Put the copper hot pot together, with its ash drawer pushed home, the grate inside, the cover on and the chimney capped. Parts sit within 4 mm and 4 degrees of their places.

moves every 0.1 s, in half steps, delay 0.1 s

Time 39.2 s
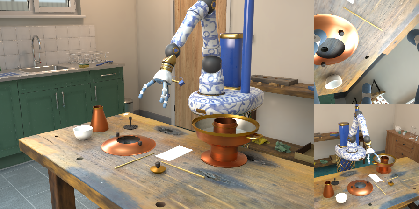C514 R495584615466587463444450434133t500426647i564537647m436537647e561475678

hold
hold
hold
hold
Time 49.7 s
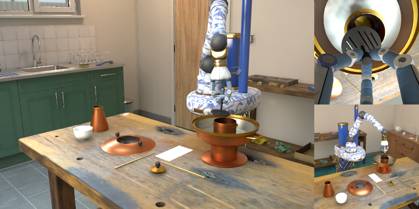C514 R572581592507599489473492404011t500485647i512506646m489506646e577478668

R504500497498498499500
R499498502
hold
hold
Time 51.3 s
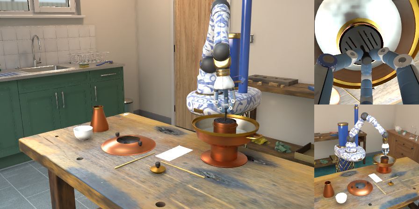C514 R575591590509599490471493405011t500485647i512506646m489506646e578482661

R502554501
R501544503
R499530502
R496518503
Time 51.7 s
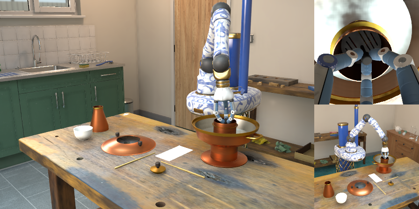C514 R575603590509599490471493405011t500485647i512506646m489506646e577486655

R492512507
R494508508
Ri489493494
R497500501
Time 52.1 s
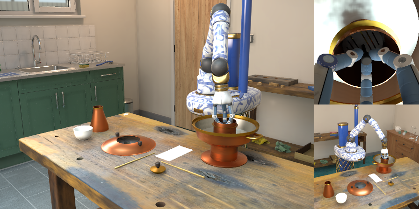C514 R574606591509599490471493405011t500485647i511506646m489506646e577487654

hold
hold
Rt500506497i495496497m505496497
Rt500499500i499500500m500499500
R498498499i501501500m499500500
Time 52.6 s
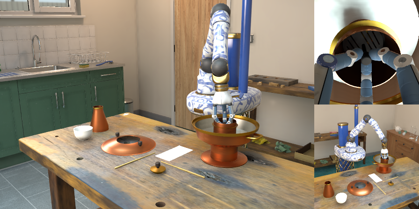C514 R574607591509599490471493405012t500484647i512506646m489506646e577487654

R498494499t500499500i501501500m498501500
R497484501t500499500i502501500m498502500
R499474502t500498500i502501500m497502500
R500464500t500498499i502501499
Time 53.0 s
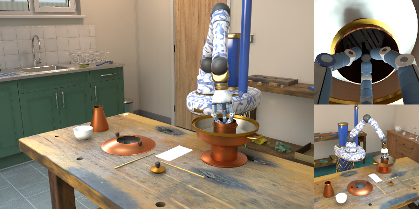C514 R573604591509599490471493405016t500482648i514508647m488507646e577486655

R501458498t500499500i501501500m498501500
R500464500t500500499i501501500m498501500
R500476500m498501500
R500488500
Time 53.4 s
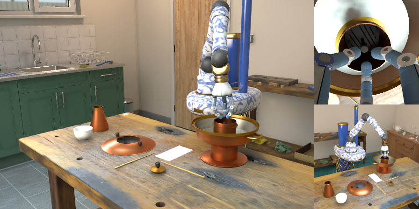C514 R573596591509599490471493405020t500481647i515509646m485508646e577483659

hold
hold
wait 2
R486494506495502502500t500497500i503502500m497502500
R468486513487504502500t500492500i508505500m492505500
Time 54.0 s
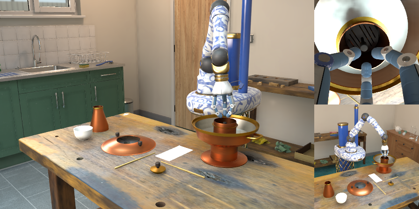C514 R573595591509599490471493405021t500481646i515509646m484509646e577483660

R443480522478508507500t500486500i513507500m488507500
R422478527473512508500t500486500i513508500m487508500
R411484532474514511500
R402492534476514515500i505503500m495503500
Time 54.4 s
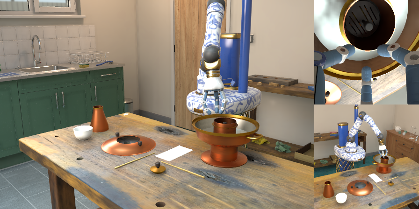C514 R561591594505597475466478409045t500468646i526515646m474515646e573477669

R401500533481514515500
R401510533485514515500
R403520532488514514500
R403526532491514513500
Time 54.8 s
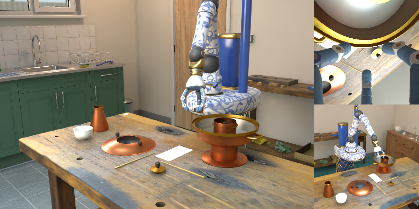C514 R539591601491591460460460418055t500464646i531518646m469518646e566475677

R404530531493514512500
R406536532494514511500
R406540532495514509500
R407540530498514508500
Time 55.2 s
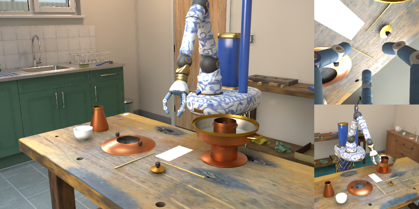C514 R517598607479588457455452425056t500464646i531518646m469518646e552477677

R410542529499512506500
R410544529499512506500
R407544530498514504500
R408544528499514502500e426544511
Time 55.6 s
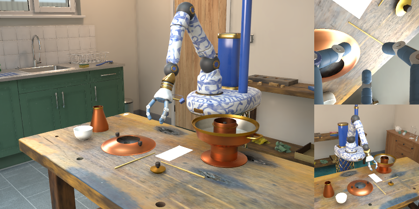C514 R496608613471586458451449430056t500464646i531518646m469518646e534484677

R409544526501512503500
R407542525501512503500
R407540525499512502500
R404538526497512501500
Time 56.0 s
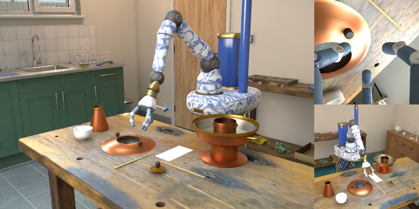C514 R475617619466586461445448435056t500464646i531518646m469518646e520494679

R408534524497512501500
R416528521499512502500
R437518516499508502500
R460510511499504502500
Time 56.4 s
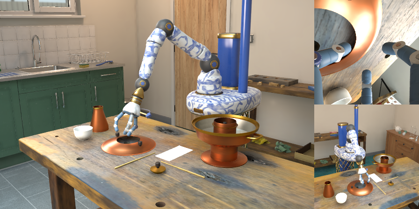C514 R454625624462585463439447441056t500464646i531518646m469518646e509504680

R481504506500502500500
hold
hold
hold
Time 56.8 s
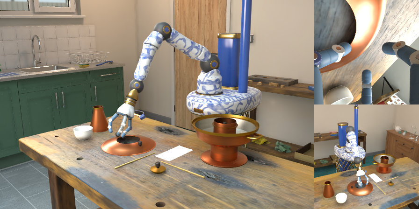C514 R449627626462585464438447442056t500464646i531518646m469518646e507507681

R496516495
R489534492501502503500
R489542492
R490542493t500502500i498499500m502499500
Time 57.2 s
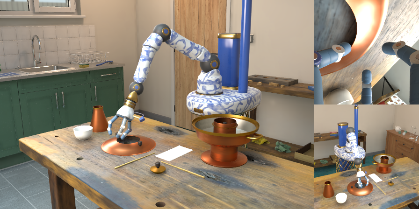C514 R447630625461585464438447442056t500464646i531518646m469518646e506510679

R492536494t500505500i496498500m504498500
R494530494
R497516496t500504500i496498500m504498500
Rt500504500i496498500m504498500
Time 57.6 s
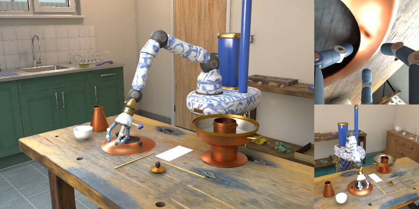C514 R446639623460585465438447442048t500469646i528516646m472516646e502518677

Rt500504500i496498500m504498500
Rt500503499i497498499m503498499
Rt500510497i488492495m512492495
Rt500503500i497498500m503498500
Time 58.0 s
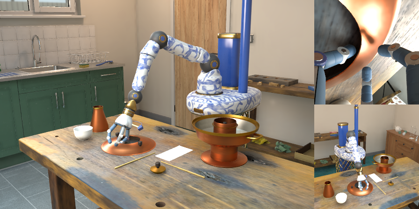C514 R446639623460585465438447442040t500472646i524514646m476514646e502518678

R500500500t500502501m502499501
Rt500501502i501501503m499501503
Rt500503501i498499501m502499501
Rt500504500m503498500
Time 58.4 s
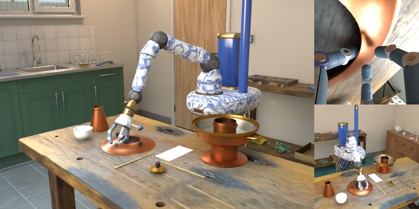C514 R446639623460585465438447443030t500477646i520512646m480511646e502518678

Rt500505500i496498500m504498500
Rt500505500i496498500m504498500
Rt500499500i496498500m504498500
Ri496497500m504497500
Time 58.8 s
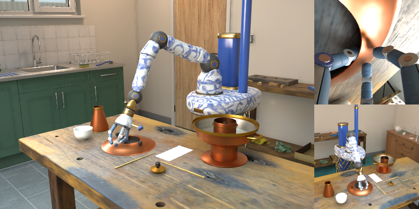C514 R446639623460585465438447443022t500481647i516510647m484510647e502518678

Ri496497500m504497500
Ri496497500m504497500
Rt500501500i495496500m505496500
Ri495496499m505496499
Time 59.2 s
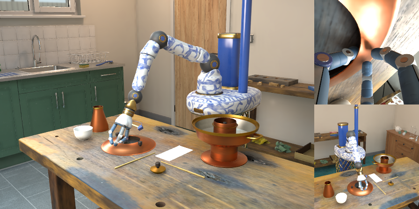C514 R445639623460584464438446443019t500479647i513509647m487509647e502518678

Ri494496499m506495499
Ri494495499m506495499
Ri494495499m506495499
Ri494494499m506494498
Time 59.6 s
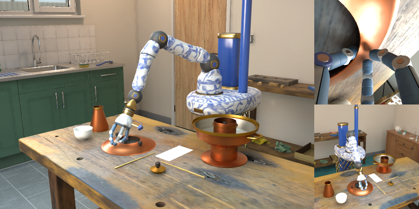C514 R445639623460584464438446443015t500478647i509508648m490508648e502518678

Rt500513494i486489490m515489489
Rt500525487i474482477m527482477
Rt500533480i466477464m534478464
Ri468478466m532479467
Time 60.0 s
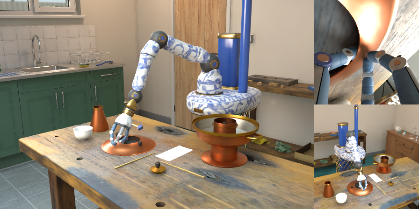C514 R445639623459584464438446443008t500479647i506506647m495506646e502518678

Rt500531481i468479467
Rm531480469
Ri469480468
hold
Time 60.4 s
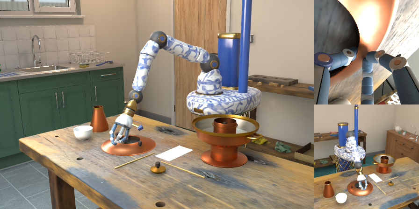C514 R445639623458583463439445443006t500480647i505505646m496504645e501518679

R502504501
R502494501500498500500
R504480500495498504500i469480469
R510462498493500505500
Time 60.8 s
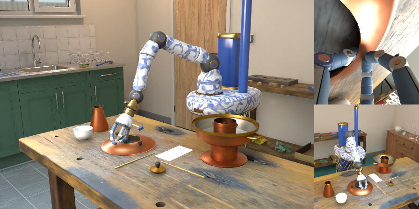C514 R445638623457582461440442444004t500481646i505502645m496502645e501518681

R521446495494500506500e514462525
R536432488497500505500t500527483e529444509
R548418482
R557412478501500498500m530484471
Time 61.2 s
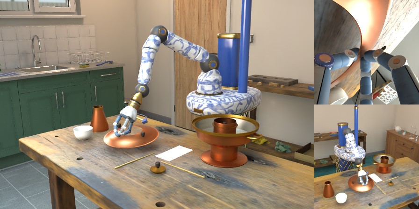C514 R451625621452577457444436448002t500483646i505500644m496500644e503511687

R560416477500500500500
R561420476498500499500
R564422473
R570424471500500500500
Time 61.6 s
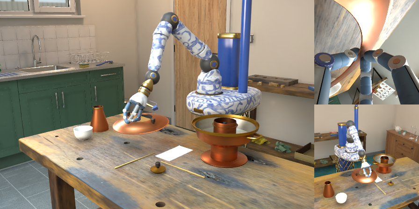C514 R464607616451575456445434449002t500483646i505500644m496500644e517495684

R572430471
R575436470500500500500
R578440469
R583446467500500500500
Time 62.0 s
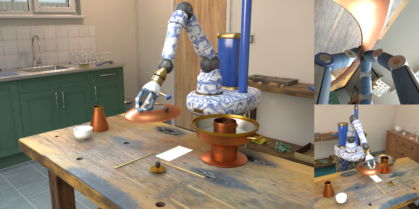C514 R481592609450574455446433450002t500482646i505500644m496500644e535483681

R586452466e576474493
R587462465500500500500e564480498
R589470466
R592478463498500499500
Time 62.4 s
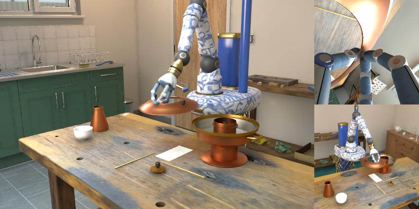C514 R500582601449572454447431451002t500482646i505500644m496500644e552476679

R593486461
R592494463500498500500
R595498462500498500500
R595504462
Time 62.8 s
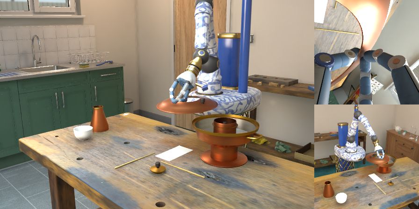C514 R521580593448571452448429452002t500482646i505500644m496500644e561475678

R593510461501500498500
R593514461
R592516463499500497500
R587516465
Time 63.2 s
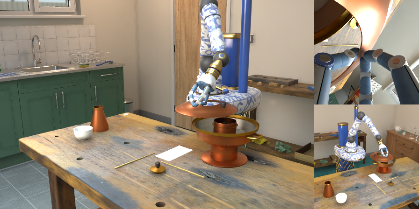C514 R545583583448570451448429453002t500482646i505500644m496500644e566479667

R578516469501498498500
R560512477501498498500
R537508486
R517502493
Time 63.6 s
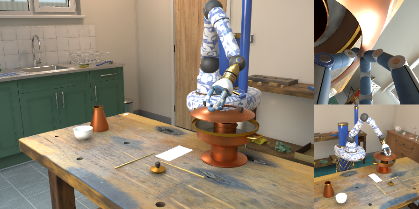C514 R558586578448570451449428453002t500482646i505500644m496500644e569483660

hold
R501498503
hold
R501498503501500498500
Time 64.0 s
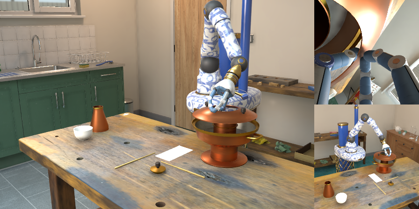C514 R559587578448570451449428453002t500482646i505500644m496500644e569483659

R503504504499500502500
R506514506498502504500
R504522505499502502500
R501526503
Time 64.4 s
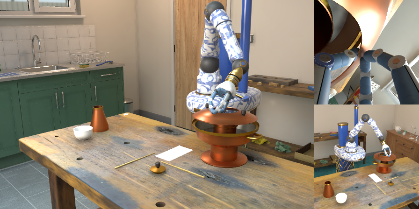C514 R559589578446567450450426455002t500482646i505500644m496500644e570484657

R500526504
R501520503
R501518503
R502514501
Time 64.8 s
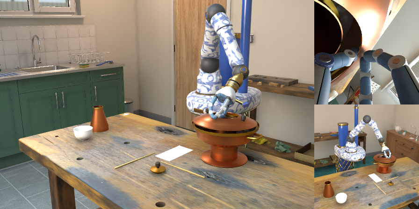C514 R559595578445567449450425455002t500482646i505500644m496500644e571487653

R502508501
hold
hold
hold
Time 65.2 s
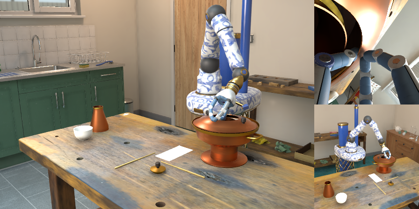C514 R560597578445567449450425455002t500482646i505500644m496500644e571489651

R499498502500500500500t500526484i472487475m527487475
R499496502t500515492i486495489m513495490
R501494503t500502499i505506500m493506501
R501494503t500497501i513510503m486511503
